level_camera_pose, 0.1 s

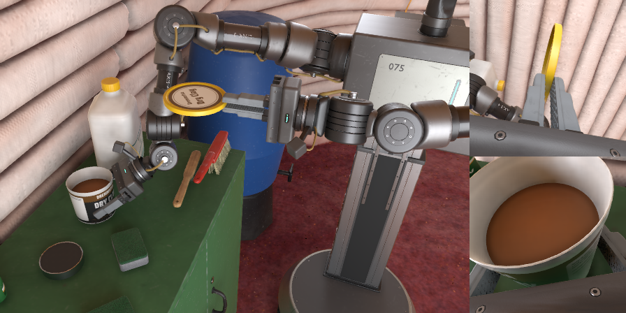R -331 730 802, -81 48 -34, -38 1 92, 96. L 2 362 663, -97 0 24, 0 -100 0, 8. Camera 768, 2 59 81, 100 -3 0
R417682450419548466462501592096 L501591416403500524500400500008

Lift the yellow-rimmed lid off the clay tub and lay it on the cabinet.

R417683450419548467462500593110 L501591416403500524500400500005
